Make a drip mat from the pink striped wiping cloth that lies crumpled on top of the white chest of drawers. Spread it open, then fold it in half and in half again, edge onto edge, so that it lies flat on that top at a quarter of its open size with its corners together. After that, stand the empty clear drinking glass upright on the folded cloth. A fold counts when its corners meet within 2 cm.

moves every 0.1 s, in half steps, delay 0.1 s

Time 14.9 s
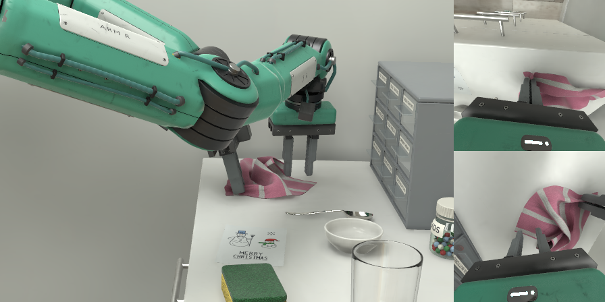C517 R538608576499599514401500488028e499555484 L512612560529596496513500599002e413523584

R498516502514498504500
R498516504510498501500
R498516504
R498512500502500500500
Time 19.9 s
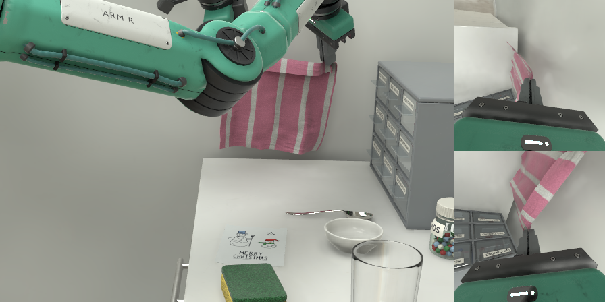C517 R552560600519578559444459572002e500545489 L510560601528584546505450587002e405487588

hold
hold
hold
hold
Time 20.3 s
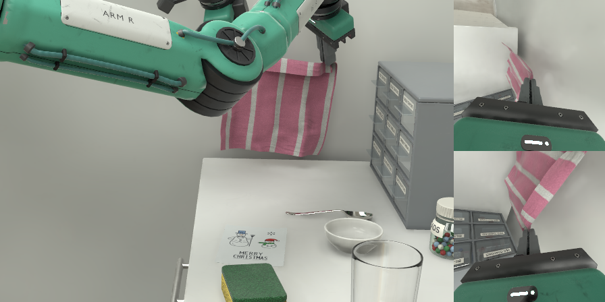C517 R552560600519578559444459572002e500545489 L510560601528584546505450587002e405487588

hold
hold
hold
hold
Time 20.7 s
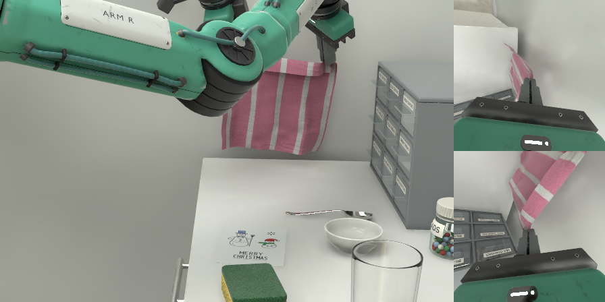C517 R552560600519578559444459572002e500545489 L510560601528584546505450587002e405487588

hold
hold
hold
hold
